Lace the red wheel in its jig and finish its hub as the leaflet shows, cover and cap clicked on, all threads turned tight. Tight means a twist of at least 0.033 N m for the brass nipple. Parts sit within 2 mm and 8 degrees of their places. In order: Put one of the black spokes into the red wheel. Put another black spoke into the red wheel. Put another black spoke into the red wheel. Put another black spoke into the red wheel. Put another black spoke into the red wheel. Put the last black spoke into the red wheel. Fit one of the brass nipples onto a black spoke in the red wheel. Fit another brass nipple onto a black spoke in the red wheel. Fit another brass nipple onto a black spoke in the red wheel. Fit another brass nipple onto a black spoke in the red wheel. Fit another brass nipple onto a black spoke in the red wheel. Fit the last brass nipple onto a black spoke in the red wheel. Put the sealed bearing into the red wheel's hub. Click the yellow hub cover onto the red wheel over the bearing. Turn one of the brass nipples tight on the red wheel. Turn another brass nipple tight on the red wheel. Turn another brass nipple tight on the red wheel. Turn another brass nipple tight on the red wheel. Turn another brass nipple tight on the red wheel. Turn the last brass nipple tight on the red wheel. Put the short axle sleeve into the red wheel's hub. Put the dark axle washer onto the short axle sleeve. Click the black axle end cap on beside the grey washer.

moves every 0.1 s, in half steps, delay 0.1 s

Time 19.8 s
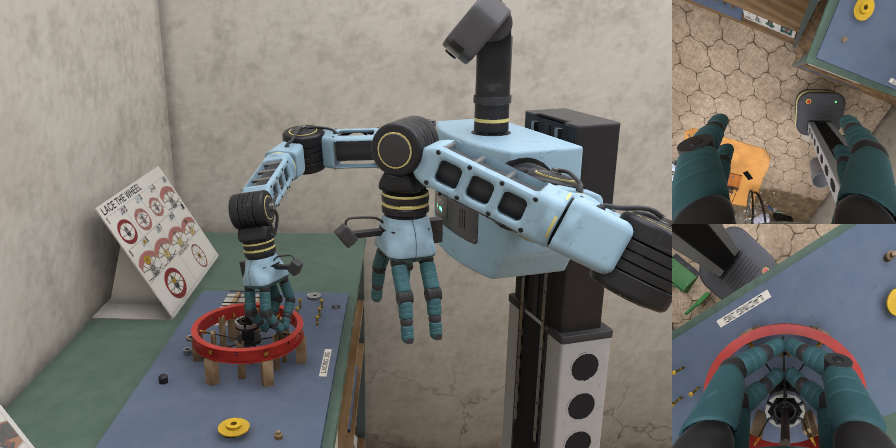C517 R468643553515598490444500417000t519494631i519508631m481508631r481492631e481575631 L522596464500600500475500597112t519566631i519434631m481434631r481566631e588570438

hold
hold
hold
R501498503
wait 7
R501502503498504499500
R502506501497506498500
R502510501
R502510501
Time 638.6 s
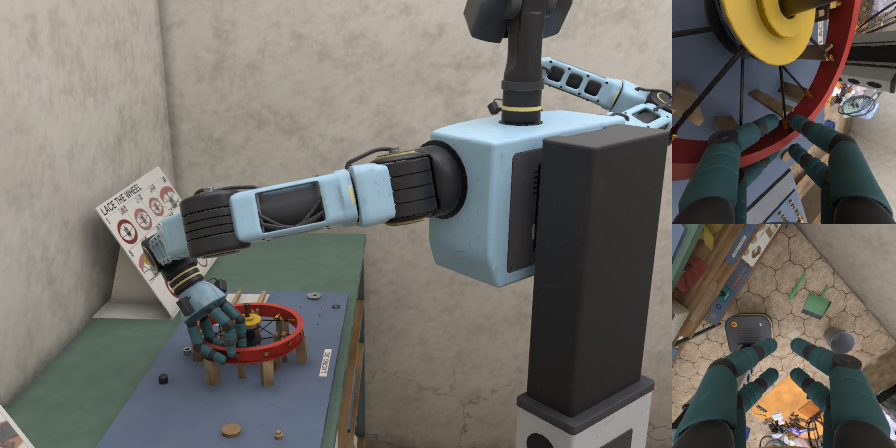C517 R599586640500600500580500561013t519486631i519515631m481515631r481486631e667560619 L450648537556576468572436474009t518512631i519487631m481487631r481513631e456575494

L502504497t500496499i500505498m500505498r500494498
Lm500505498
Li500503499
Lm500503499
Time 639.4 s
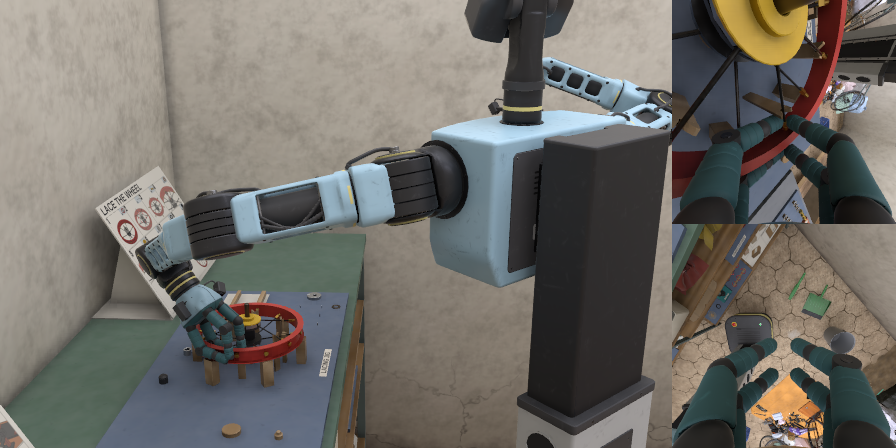C517 R599586640500600500580500561013t519486631i519515631m481515631r481486631e667560619 L450649537560573467567432472002t518510630i519491630m481493630r481508630e457577497

Lt500493497i500510496m500509496r500490496
Lt500487494i500518491m500517491r500483491
Lt500486493i500520490m500518490r500482490
Lt500492497i500512495m500511495r500490495
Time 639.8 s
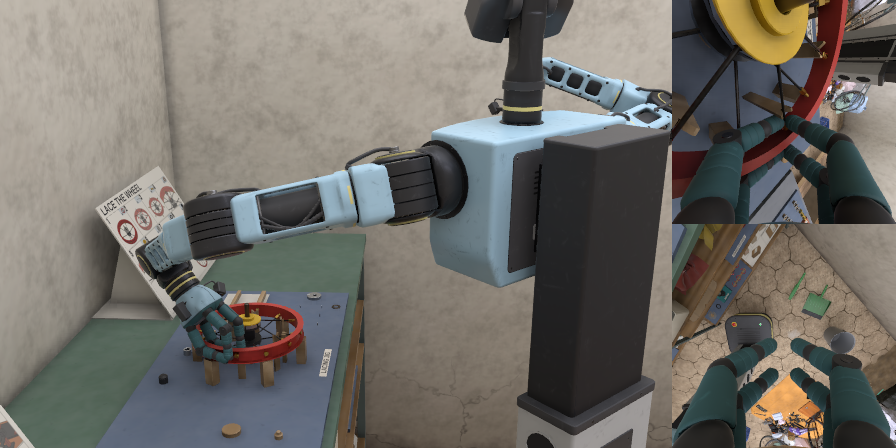C517 R599586639500600500580500561013t519486631i519515631m481515631r481486631e667560619 L450649537560573467567432472000t518508630i519493629m481495629r481505629e457577497

L502498497498496511500t500495498i500507497m500506497r500494497
L505496496500492523500
L508494495499486544500
L510492495500482561500t500493497i500510495m500509496r500491496
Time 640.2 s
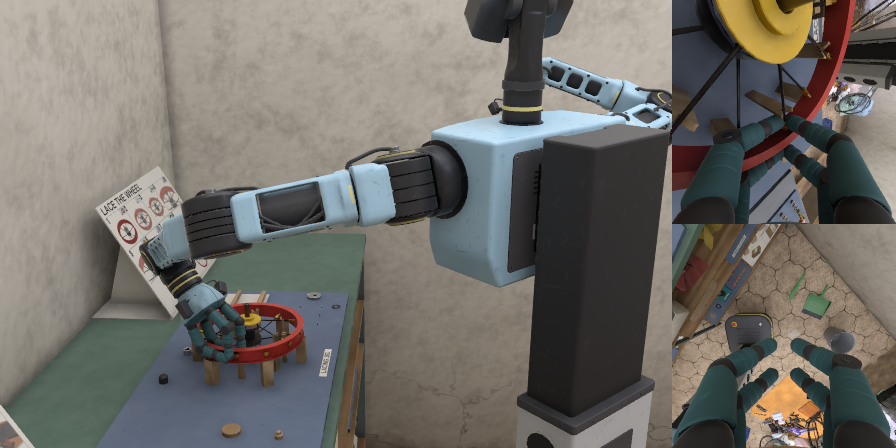C517 R599586640500600500580500561013t519486631i519515631m481515631r481486631e667560619 L450648537555577468573437474000t518509630i519493630m481494629r481506629e456576495

L513492494501478571500i500509496m500508496r500493496
L515494495503476575500t500492497i500511495m500510495r500490495
L517494496505476576500t500490495i500514493m500513493r500487493
L517496496505476576500t500489495i500516492m500515492r500485492
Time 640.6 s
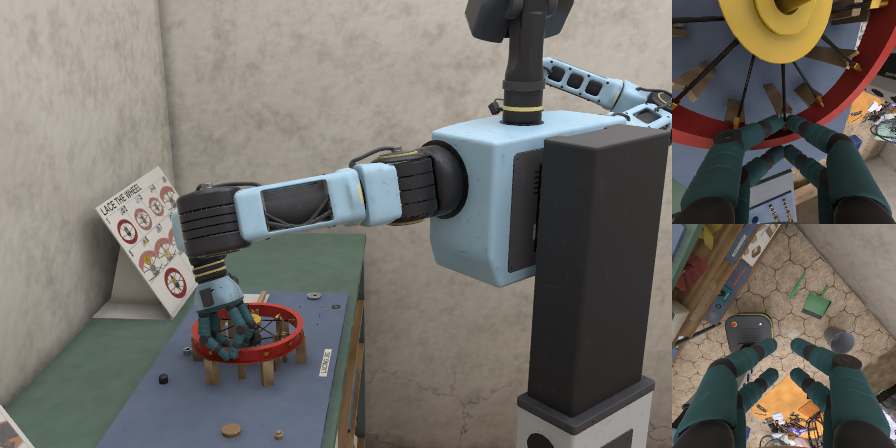C517 R600586640500600500580500561013t519486631i519515631m481515631r481486631e667560619 L451648536522594473595473485000t518508630i519493630m481494629r481506629e458571482

L517498496505476576500t500487494i500519490m500517491r500483491
L515500498505476576500t500486493i500521488m500519489r500481489e500496496
L517502499507476575500
L517504499509476576500
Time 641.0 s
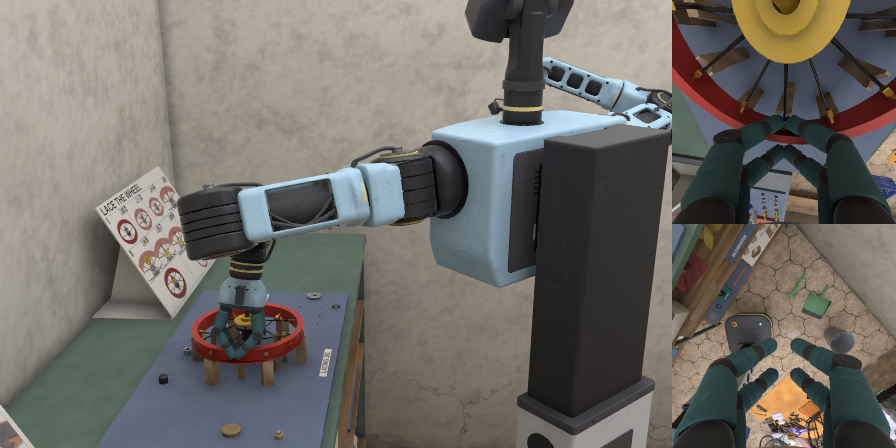C517 R599586640500600500580500561013t519486631i519515631m481515631r481486631e667560619 L453648536481595476598519499000t518508629i519493630m481495629r481505629e460570477

L516506501510476575500
L514508500510476575500
L513508501510480567500
L512506500508484555500
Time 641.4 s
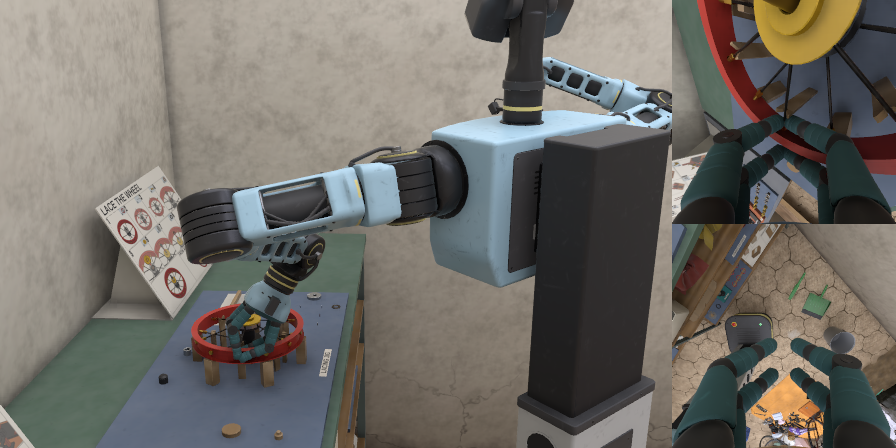C517 R599586639500600500580500561013t519486631i519515631m481515631r481486631e667560619 L455648536445580477580559514000t518507629i519493630m481495629r481505629e458573483

L507504500505490534500
hold
L501500498497502493500
L498498496493508477500
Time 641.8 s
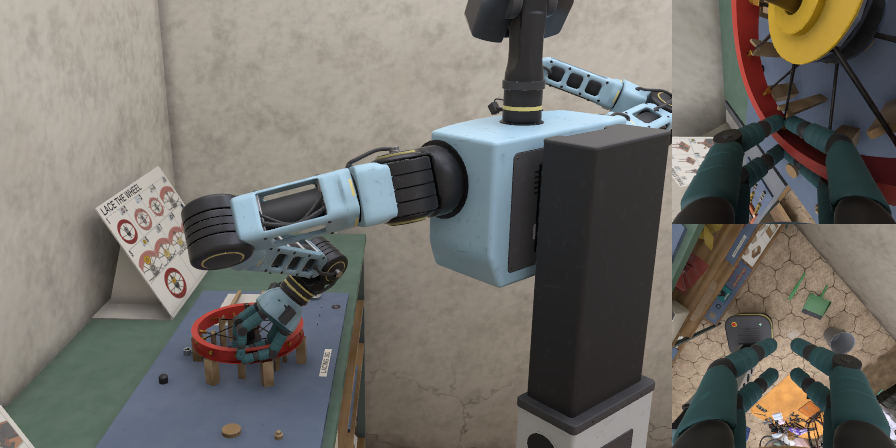C517 R599586639500600500580500561013t519486631i519515631m481515631r481486631e667560619 L455648537432570476567572521000t518507630i519493630m481495629r481505629e457577491

L495496497492512464500
L495494497493512458500t500489494i500520488m500517490r500483490
L497496498497510467500t500490495i500518490m500515492r500485492
Lt500495498i500511494m500508496r500492496
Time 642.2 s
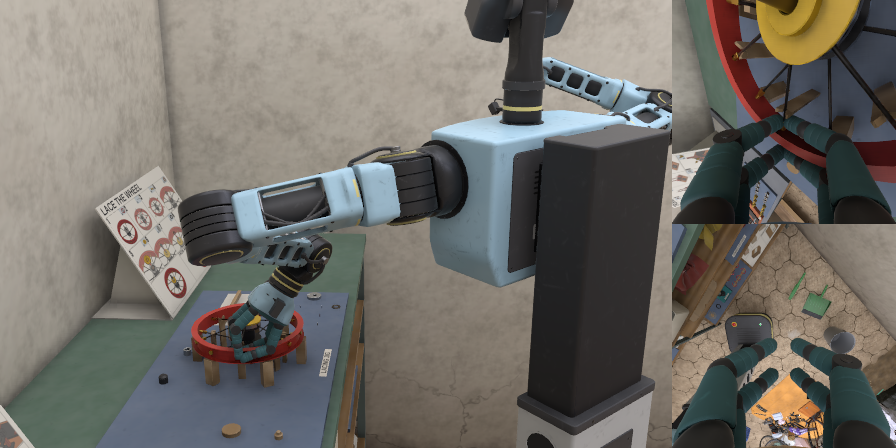C517 R599586639500600500580500561013t519486631i519515631m481515631r481486631e667560619 L455648536446581477581557513000t518507629i519492630m481495629r481505629e458574485

L501498498t500497499i500509496m500506497r500494497
Lt500496499i500510495m500507497r500493497
Lm500506497r500493497
Lt501494498i500512495m500509496r500491496
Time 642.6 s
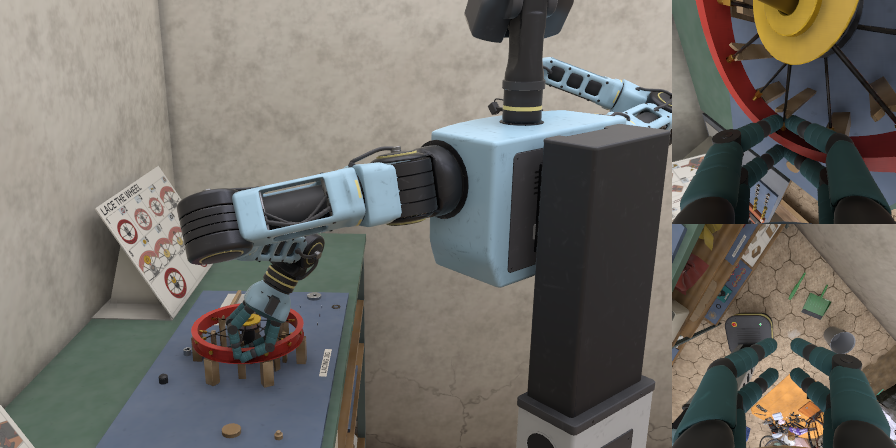C517 R599586640500600500580500561013t519486631i519515631m481515631r481486631e667560619 L455648537450584477584553512000t518508630i519492630m481494629r481506629e458572483

Lt500496499i500507497m500505498r500494498
Lt500499500i500501500m500501500r500499500
Lt500502500i500498500m500498500r500502500
hold
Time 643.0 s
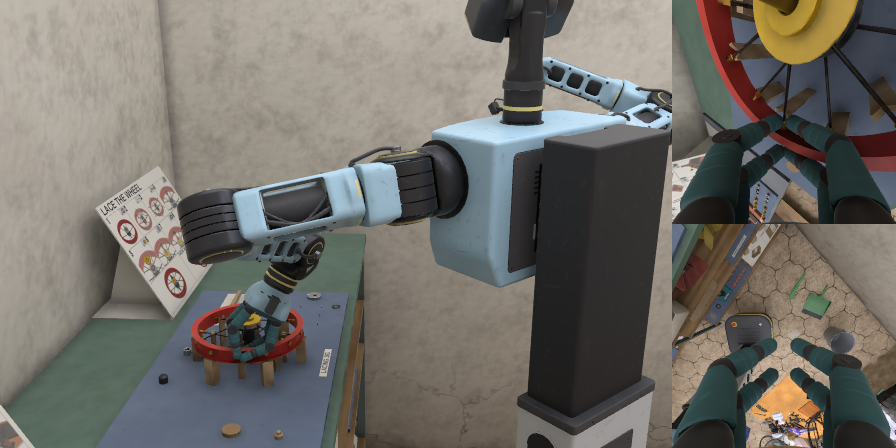C517 R599586640500600500580500561013t519486631i519515631m481515631r481486631e667560619 L455648537450584477584553512002t518509631i519490630m481493630r481507630e458572483

hold
hold
L501498498499502494500
L500492500498504485500
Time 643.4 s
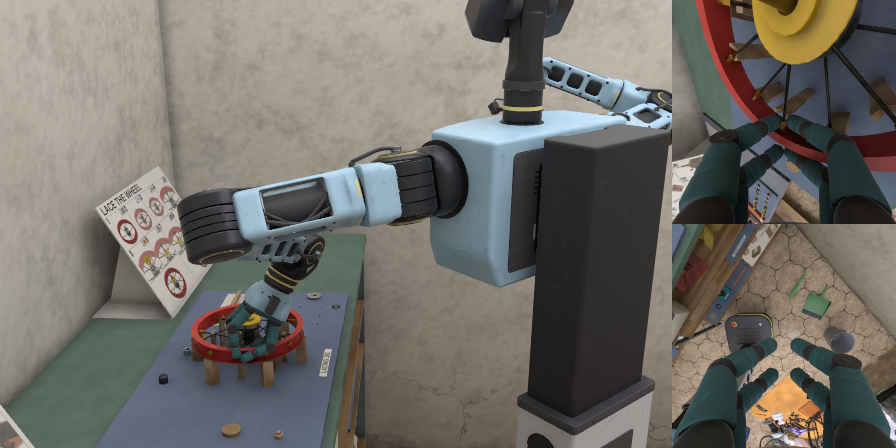C517 R599586640500600500580500561013t519486631i519515631m481515631r481486631e667560619 L455648536450584477584553512004t518510630i519489630m481492629r481508629e458573483

L497488501493510465500t500502500i500499500m500498500r500502500
L490484501491520438500
L481486500490528409500t500503500i500498500m500496501r500503501
L474490500493534390500m500496501r500504501
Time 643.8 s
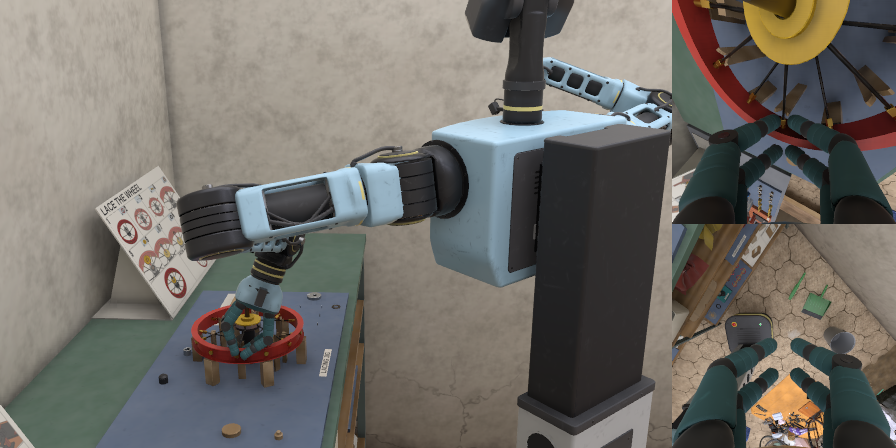C517 R600586640500600500580500561013t519486631i519515631m481515631r481486631e667560619 L454646536476594475597525500007t518512630i519488630m481490629r481510629e459570478

L470496503497536380500t500501501i500499501m500497502r500503502
L472504506499536380500
L478510505502532391500r500501501
L488512504504526411500
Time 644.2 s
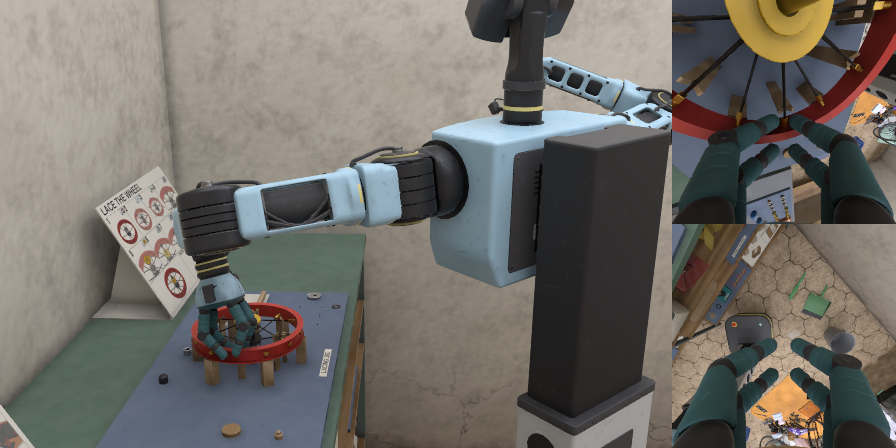C517 R599586639500600500580500561013t519486631i519515631m481515631r481486631e667560619 L450647537537588470588457481009t518513631i519487631m481487631r481513631e457571487

L496512500505518435500
L500510496504512460500
L501506494502506478500t500498499i500502499m500503499r500497499
Lt500496498i500505498m500506498r500494498
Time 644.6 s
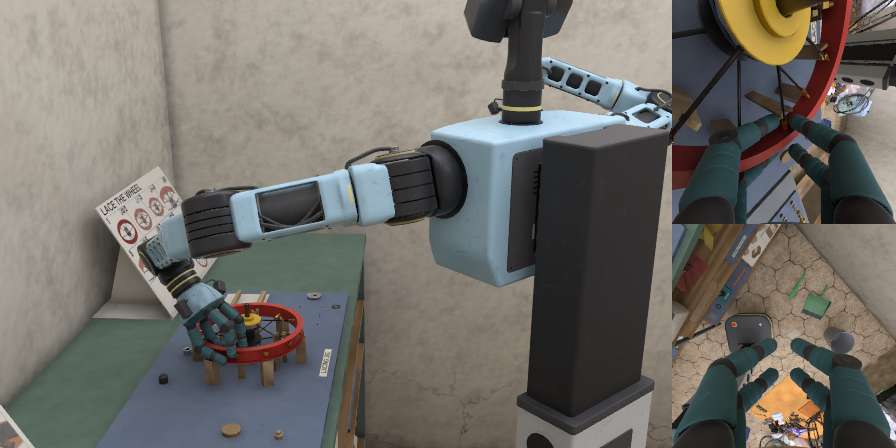C517 R599586640500600500580500561013t519486631i519515631m481515631r481486631e668560619 L450648537559574468569433473008t519513631i519488631m481487631r481513631e456576495

L500502496499502497500t500497499
hold
Lt500499500
hold
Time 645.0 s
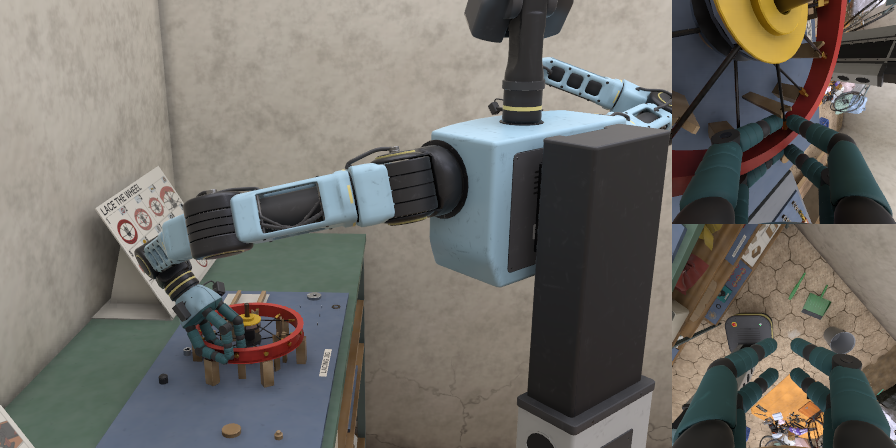C517 R599586640500600500580500561013t519486631i519515631m481515631r481486631e668560619 L450648537561573467567431472002t519510630i519491630m481492630r481508630e456577497

Lt500498500
Li500502500
Lt500498499i500503499m500502499r500498499
Lt500493497i500510496m500509496r500491496
Lt500488494i500518490m500517491r500483491
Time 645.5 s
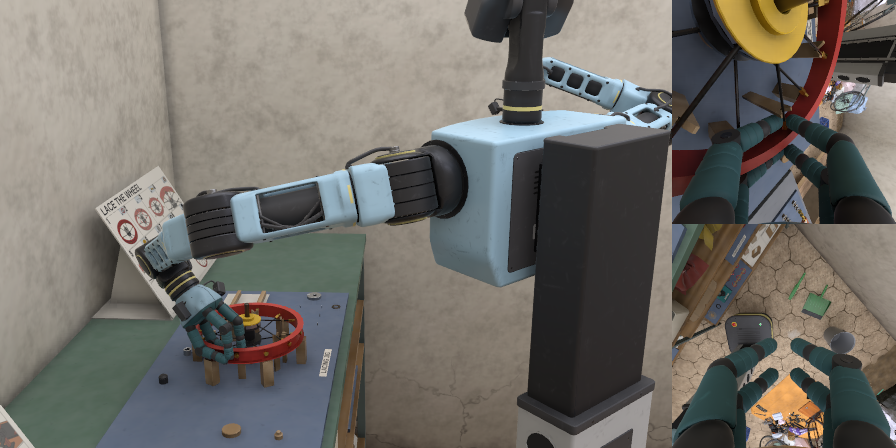C517 R599586640500600500580500561013t519486631i519515631m481515631r481486631e668560619 L450648537560573467567432472002t519509630i519491630m481493629r481507629e456577497

Lt500486493i500521488m500520489r500480489
Lt500490495i500516492m500514493r500486493
L503498499500496512500t500495498i500508497m500507497r500493497
L506496499500494523500m500506497r500494497
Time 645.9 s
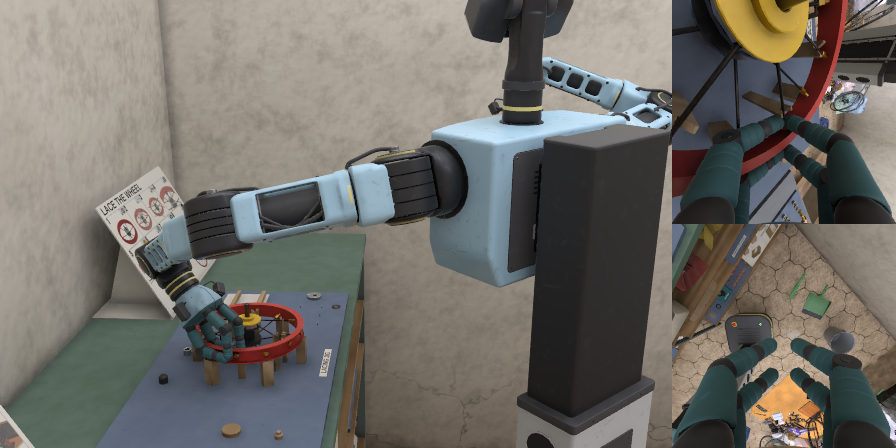C517 R599586640500600500580500561013t519486631i519515631m481515631r481486631e667560619 L450649537560573467568432472000t519508629i519493629m481495629r481505629e456577497

L508494498499488544500
L512492496501482559500
L514492497501478571500i500509496m500508497r500492497
L515494495503476575500
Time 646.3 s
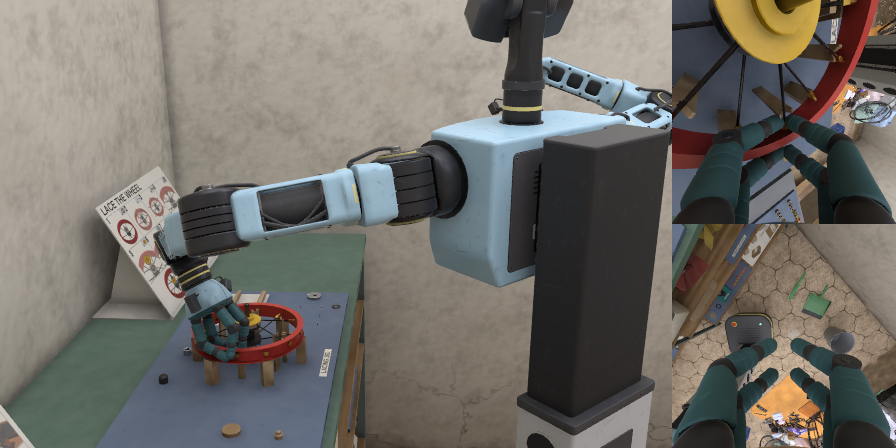C517 R599586639500600500580500561013t519486631i519515631m481515631r481486631e667560619 L451648537541587471585453478000t519508630i519492630m481494629r481506629e457573489

L515496498503476575500t500492497i500512494m500510495r500490495
L515496498505476576500t500490496i500514493m500513493r500487493
L515498498505476576500t500489495i500517492m500515492r500485492
L515500498505474576500t500488494i500519490m500517490r500483490e500496496
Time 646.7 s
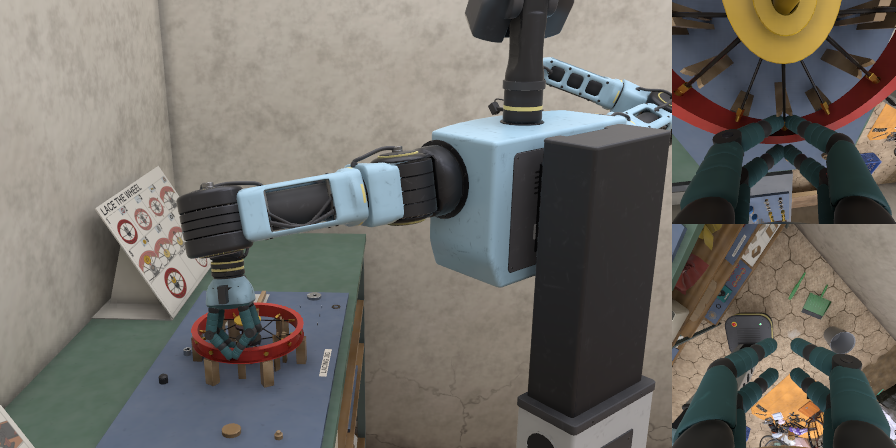C517 R600586639500600500580500561013t519486631i519515631m481515631r481486631e667560619 L452648536502597476600496491000t519508630i519492630m481494629r481506629e459569478

L517502499507474575500t500487493i500521488m500519489r500481489
L517504499509476576500
L516506501510478575500
L514508500512478576500
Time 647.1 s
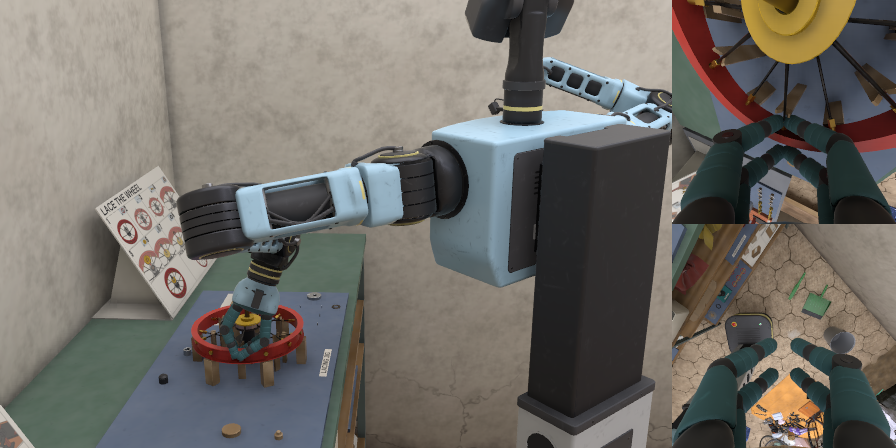C517 R599586640500600500580500561013t519486631i519515631m481515631r481486631e667560619 L454648536462590477591540506000t519507629i519493630m481495629r481505629e459570479

L512508500511480566500
L511506502509484553500
L506504501505490534500
hold
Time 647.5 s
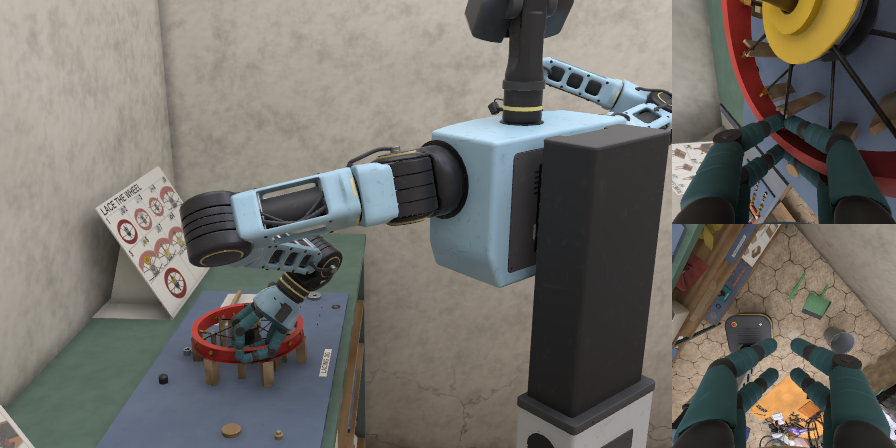C517 R599586640500600500580500561013t519486631i519515631m481515631r481486631e667560619 L455649537434572476569570519000t518507629i519492630m481495629r481505629e457575489

L501500498499502494500
L498498496494506475500
L495496497492510464500
L495494497492512460500t500491496i500517491m500514492r500486492
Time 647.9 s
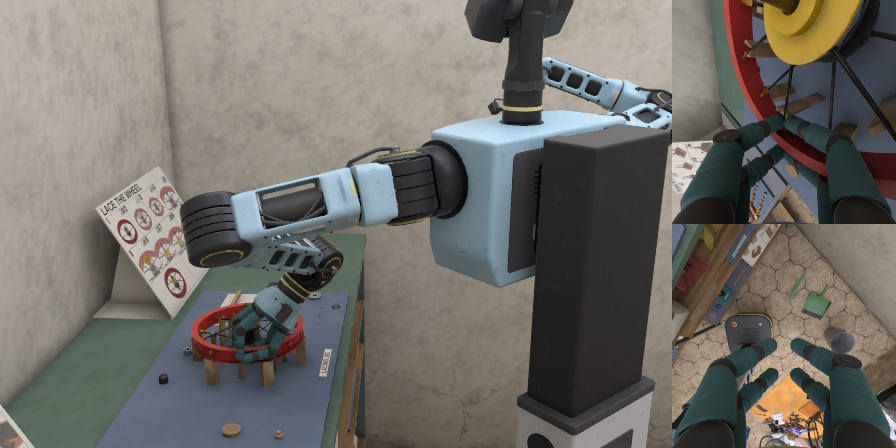C517 R599586640500600500580500561013t519486631i519515631m481515631r481486631e667560619 L455648537440576476575564517000t518507629i519492630m481495629r481505629e457575487

L497496498496510469500t500494498i500513494m500510495r500490495
L498496499497506482500t500497499i500509496m500506497r500494497
hold
hold
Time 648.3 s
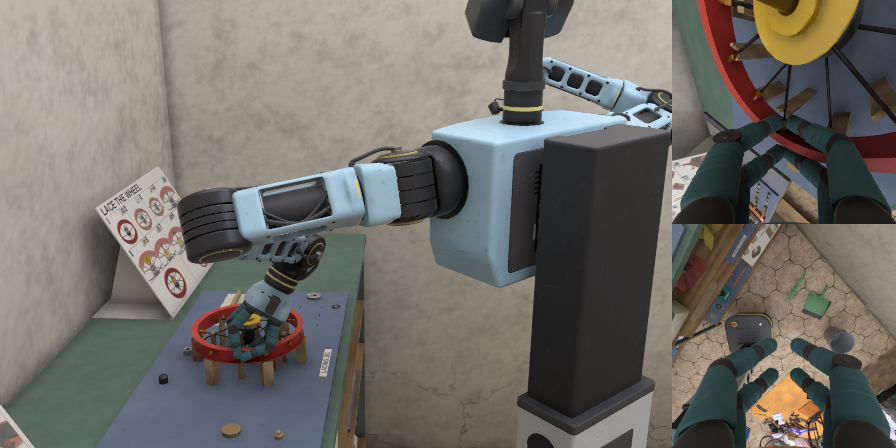C517 R599586639500600500580500561013t519486631i519515631m481515631r481486631e667560619 L455648537449583477583554512000t518508630i519492630m481494629r481506629e458572483

L501500498t500495498
hold
Lt500497499i500506497m500504498r500496498
Lt500499500i500501500m500501500r500499500
Lt500502500i500498500m500498500r500502500
hold
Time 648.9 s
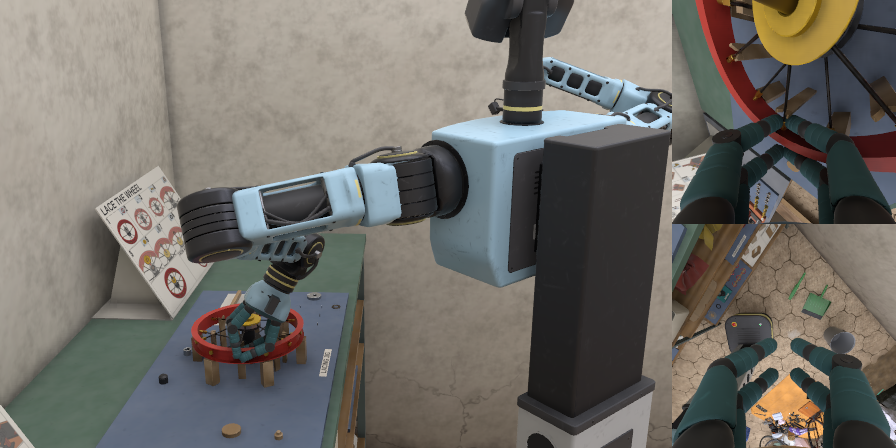C517 R599586640500600500580500561013t519486631i519515631m481515631r481486631e667560619 L455648537450583477584554511001t518509630i519491630m481493629r481507629e458572483

hold
hold
L501498498500502496500
L502492501499504483500
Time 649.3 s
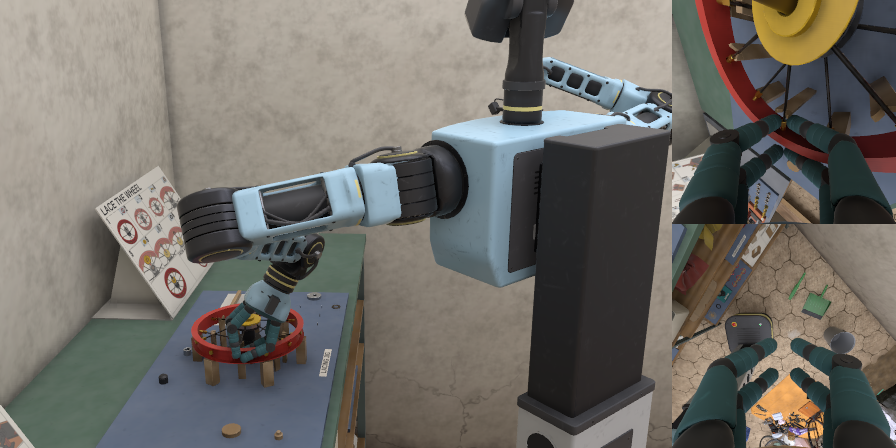C517 R599586640500600500580500561013t519486631i519515631m481515631r481486631e667560619 L455648537450583477584554511004t518510630i519490630m481492629r481508629e458572483

L497488501496510465500t500501500i500499500m500499500r500501500
L488484500492520436500
L481486500491528412500
L474490500492534391500t500502501i500498501m500497501r500503501
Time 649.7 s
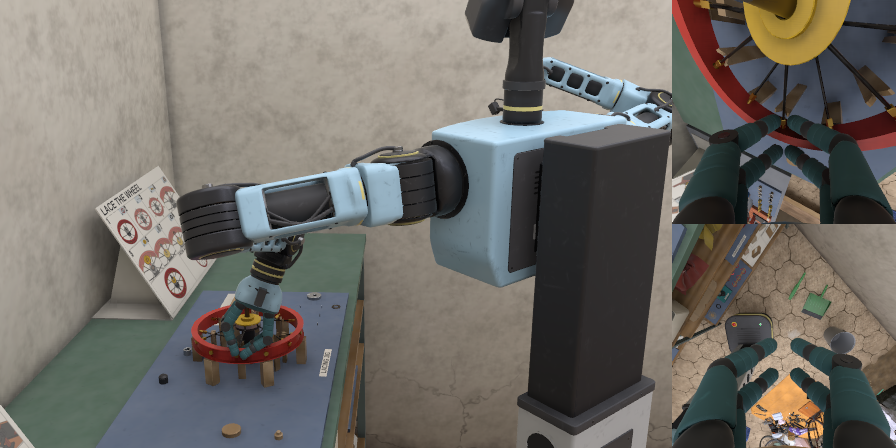C517 R600586639500600500580500561013t519486631i519515631m481515631r481486631e667560619 L454646536476594476597524500006t518511630i519489630m481491629r481509629e459569478

L472496504496536382500m500496502r500504502
L472502506499536380500
L478510505503532389500
L486514503504526411500
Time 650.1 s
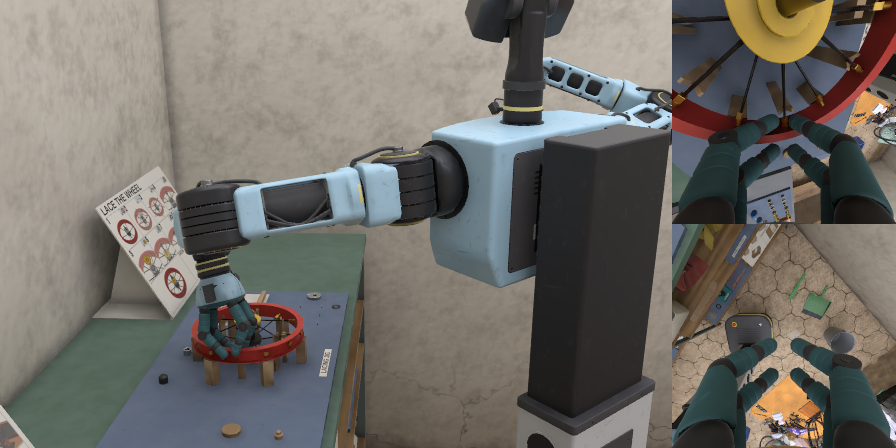C517 R599586639500600500580500561013t519486631i519515631m481515631r481486631e667560619 L450647537537588470588457481009t518513631i519487631m481488631r481512631e457571487

L494512499505518435500
L499508497504512460500
L502506497502508478500t500499500i500502499m500502499r500498499
L502504497t500497499i500505498m500505498r500495498
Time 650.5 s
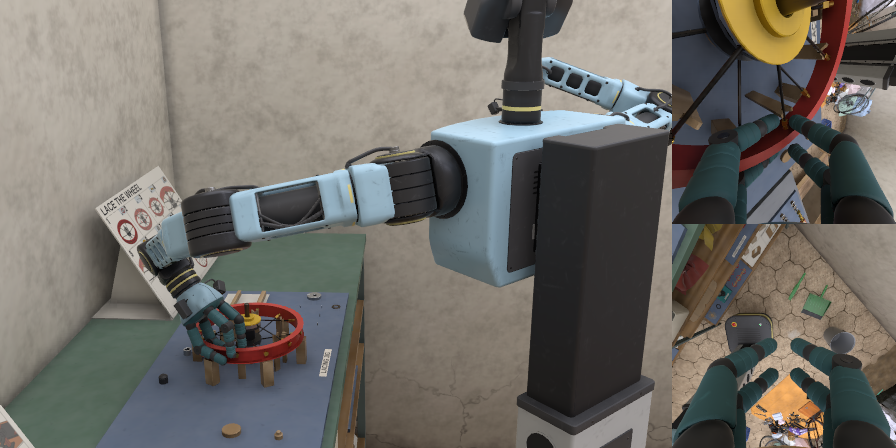C517 R599586639500600500580500561013t519486631i519515631m481515631r481486631e668560619 L450648537560574468568432472008t518512631i519488631m481488631r481512631e456576497

hold
Lm500504499r500496499
hold
hold
Lt500496499i500506498m500506498r500494498
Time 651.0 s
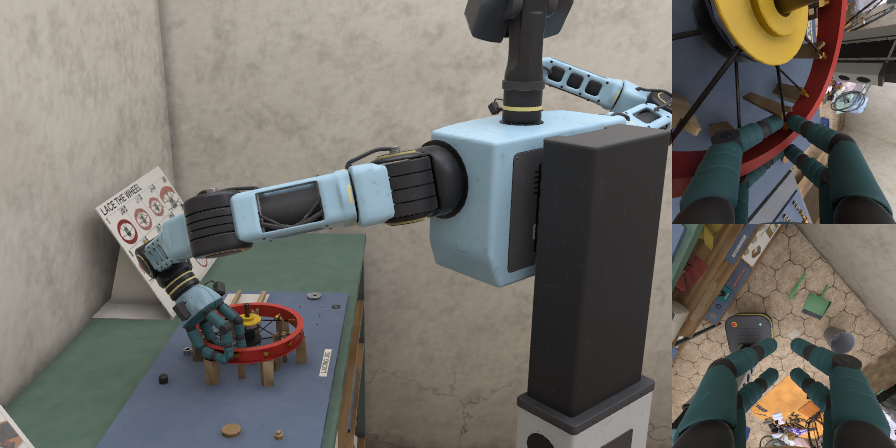C517 R599586640500600500580500561013t519486631i519515631m481515631r481486631e667560619 L450649537560573467567432472003t518510630i519492629m481492630r481508630e456576497

Lt500490496i500515493m500515493r500485493
Lt500484492i500523487m500523487r500477487
Lt500486493i500521488m500520488r500480488
L502498497499498502500t500491496i500514493m500513493r500487493
L502498497500496512500t500495498i500509496m500508496r500492496
L504496498500494523500
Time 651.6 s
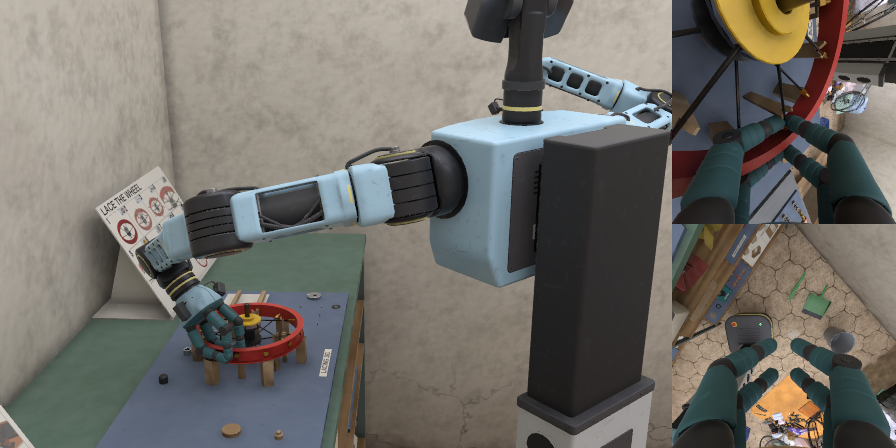C517 R599586640500600500580500561013t519486631i519515631m481515631r481486631e667560619 L450649537560573467568432472000t518508629i519493629m481495629r481505629e456576497

L507494497500490538500
L509494496500486545500t500494498
L509494496500484549500
L509494496501484552500t500493498i500510496m500510496r500491496
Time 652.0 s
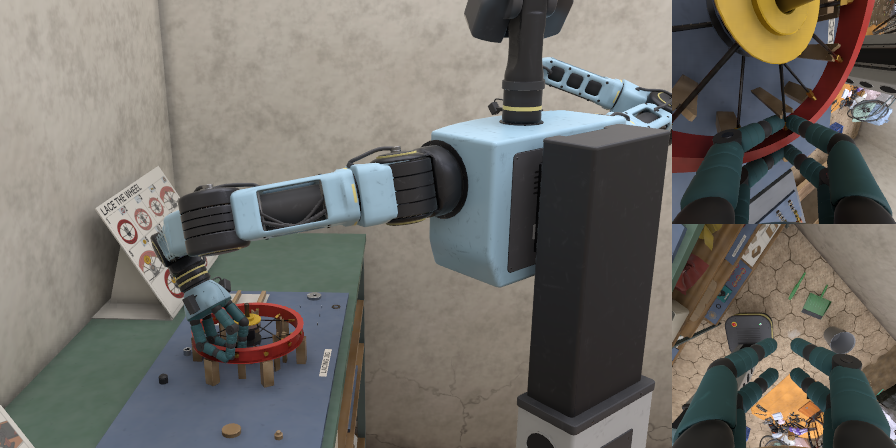C517 R599586639500600500580500561013t519486631i519515631m481515631r481486631e667560619 L451648537541586471585452478000t518509630i519493629m481494629r481506629e457572487

L511496497501484552500t500491496i500513494m500512494r500488494
L511496497503484552500t500489495i500516492m500515492r500485492
L511496497503484552500t500488494i500518490m500518490r500482490
L511498497503484552500t500486493i500521488m500520488r500480488
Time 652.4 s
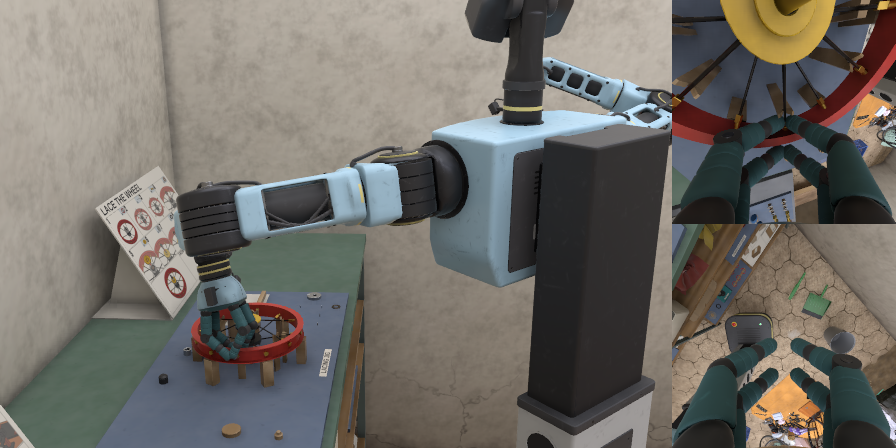C517 R599586640500600500580500561013t519486631i519515631m481515631r481486631e667560619 L452648537518595474596478486000t518508630i519493629m481494629r481505629e458570481

L513498498503482552500t500485492i500523486m500522486r500478486
L513500498503482552500e503496492
L513500498503482552500e499494497
L513500498505484553500
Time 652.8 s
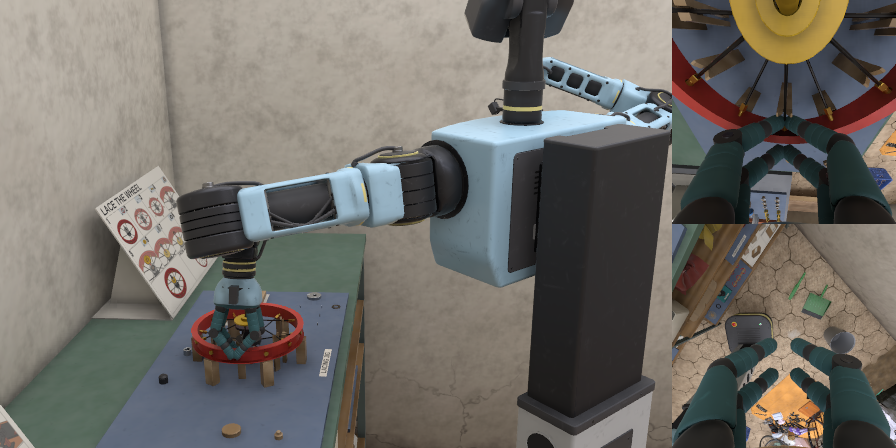C517 R599586639500600500580500561013t519486631i519515631m481515631r481486631e667560619 L453648536487596477599513497000t518508629i519493629m481495629r481505629e459569477

L511502497505484553500
L511504497505484553500
L510504499508484552500
L510504499507484549500t500488494i500522487m500520488r500481488
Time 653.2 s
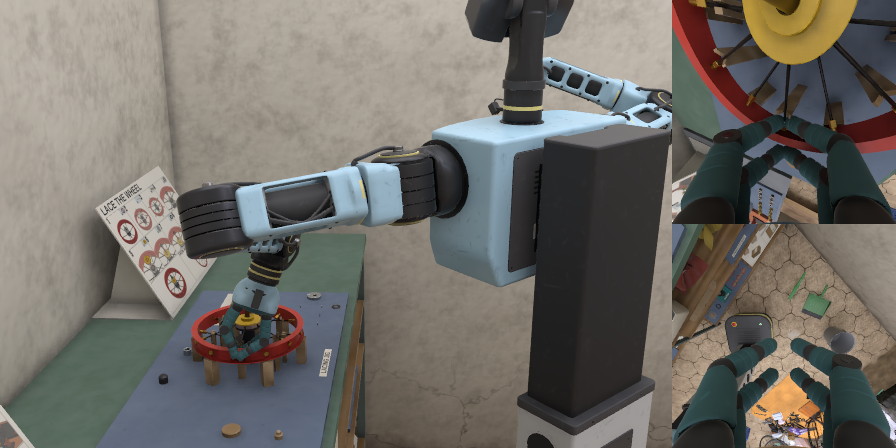C517 R599586640500600500580500561013t519486631i519515631m481515631r481486631e667560619 L454648536463590477592539506000t518508629i519493630m481495629r481505629e459570479

L510504499505488541500t501486494i500524485m500522487r500478487
L507504500504492531500t501488494i500523486m500520488r500480488
Lt501491496i500519489m500516491r500484491
Lt500489495i500522487m500518489r500482489
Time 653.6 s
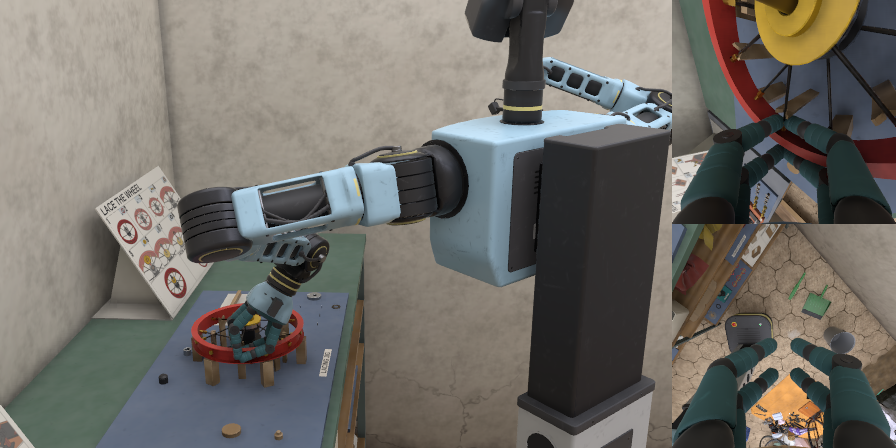C517 R599586640500600500580500561013t519486631i519515631m481515631r481486631e667560619 L455648537444580477579559514000t518508629i519492630m481495629r481505629e458573485

Lm500518490r500482490
L501500498t500495498i500514493m500510495r500490495
L501500498500498500500
Lt501493497i500518490m500513493r500487493
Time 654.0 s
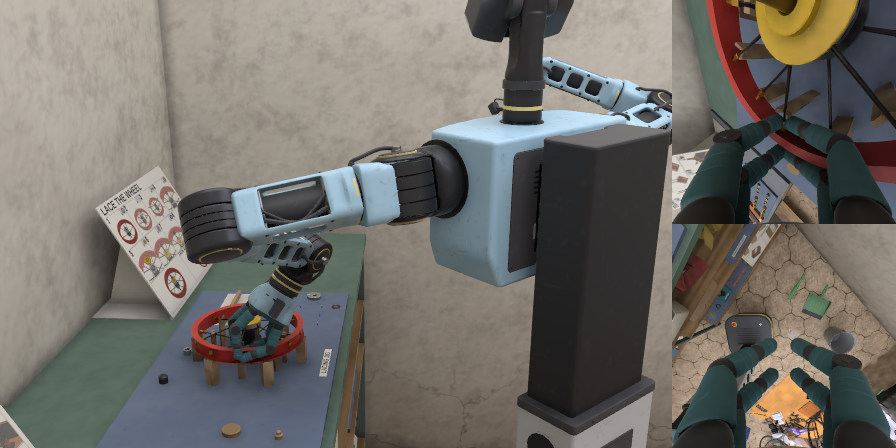C517 R599586639500600500580500561013t519486631i519515631m481515631r481486631e667560619 L455648537444579477579560514000t518508629i519492630m481494629r481505629e458573485

Lt501497499i500513494m500508496r500492496
Li500509496m500507497r500493497
Lt500499500i500505498m500503499r500497499
Li500501500m500501500r500499500
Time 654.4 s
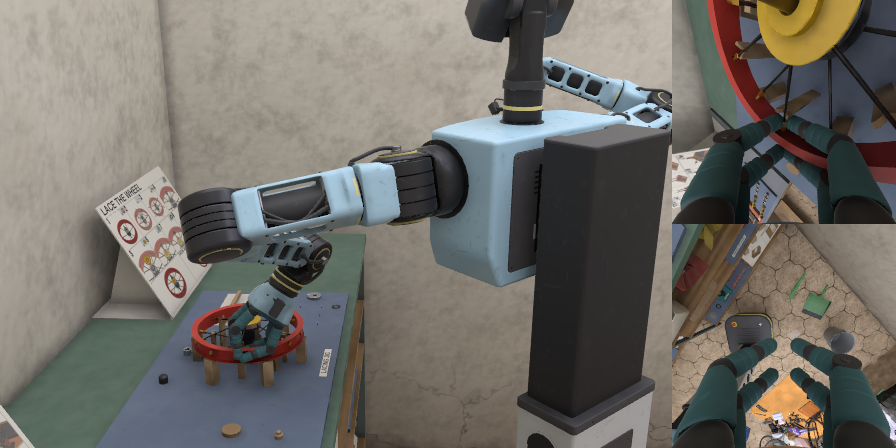C517 R599586639500600500580500561013t519486631i519515631m481515631r481486631e667560619 L455648537444579477579560515001t518508629i519492630m481494629r481506629e457573485

Li500501500
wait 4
Li500503498
Li500504498
Lt500498499
L499498497499502494500i500505498
L498496496497506479500
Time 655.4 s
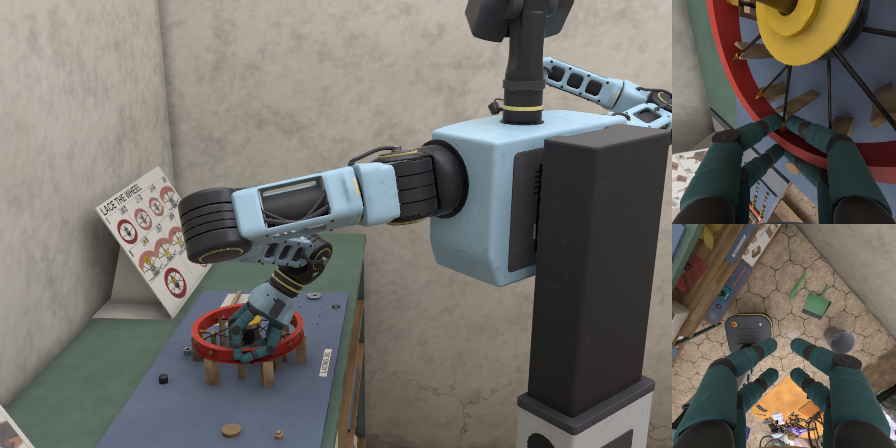C517 R599586640500600500580500561013t519486631i519515631m481515631r481486631e667560619 L455648537444580477579560514002t518508630i519490631m481493630r481507630e458573485

L495494497494512464500t500497499
L492492497495514452500i500506498
L492492497496514453500t500503501i500501500m500503501r500498501
L494494499498510468500i500499500
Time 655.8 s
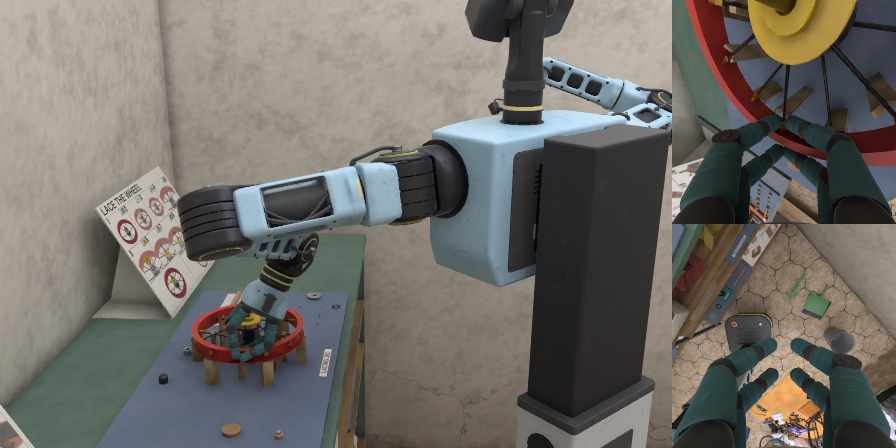C517 R599586640500600500580500561013t519486631i519515631m481515631r481486631e667560619 L454648536457587477589546508001t518508629i519491631m481493630r481507630e458571481

Li500501500m500499500r500501500
L500498500500502496500t501493498i500512495m500510494r500490494
Lt501486494i500522489m500521488r500479488
Lt500483491i500526484m500526483r500474483
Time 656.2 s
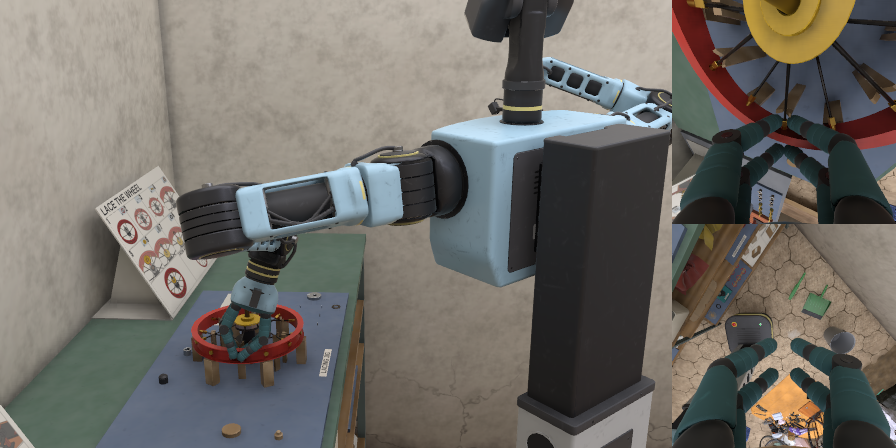C517 R599586639500600500580500561013t519486631i519515631m481515631r481486631e667560619 L454647536469592478594533504000t518509630i519492630m481494630r481506630e459569478

L501500498r500475485
L504500498500498507500t500485492
L506502499501494517500m500524485
L508502498503490530500
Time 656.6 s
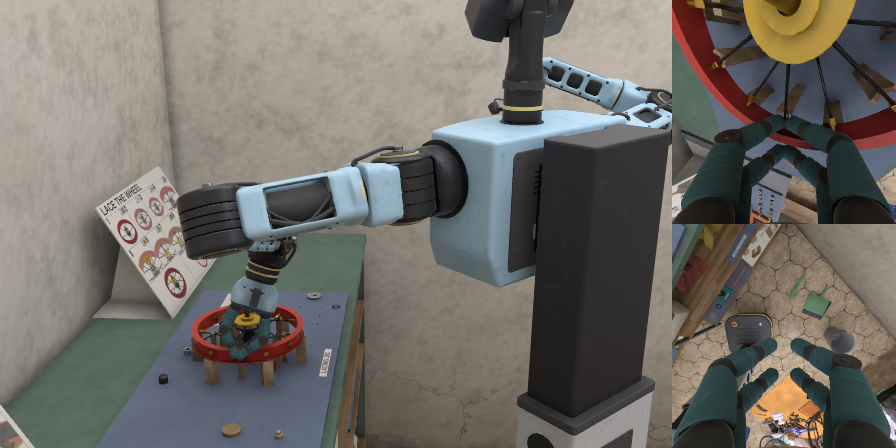C517 R599586639500600500580500561013t519486631i519515631m481515631r481486631e667560619 L454647536468592478594533504000t518508629i519493630m481495630r481505630e459570478

L508504498505488538500
L508504498505488541500
L508504498505488541500
L507504500505490534500
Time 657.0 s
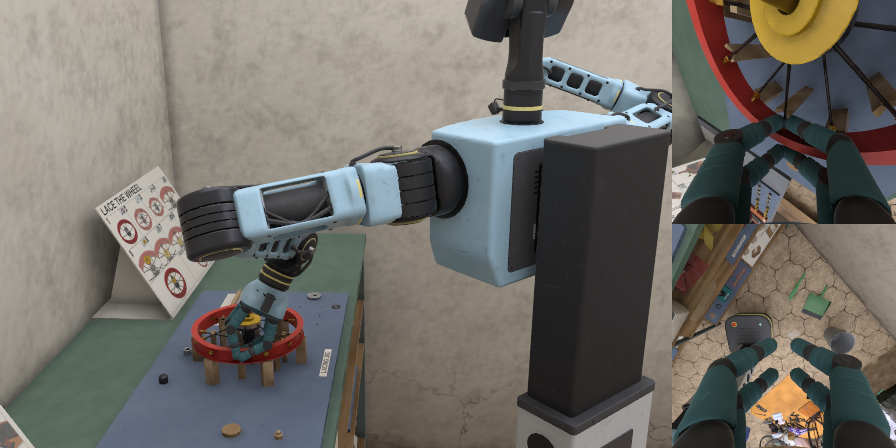C517 R599586640500600500580500561013t519486631i519515631m481515631r481486631e667560619 L454648536452585477585551511000t518507629i519493630m481495630r481505630e458572482

L506502499505492526500
hold
Lt500486494i500527484
L501500498
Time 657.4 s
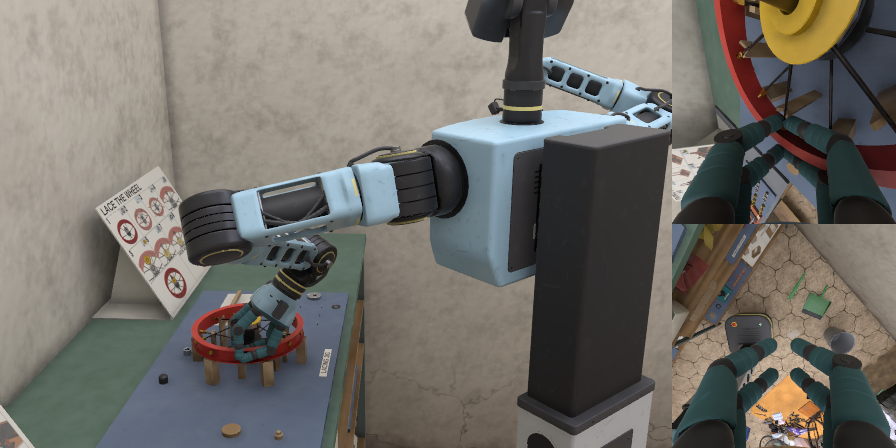C517 R599586640500600500580500561013t519486631i519515631m481515631r481486631e667560619 L455648536440576476575564516000t518507629i519492630m481495630r481505630e457574487

hold
hold
Lt501491496i500519490m500517491r500484491
Lt500498499i500505498m500504498r500496498
Lt500501500i500499500m500499500r500501500
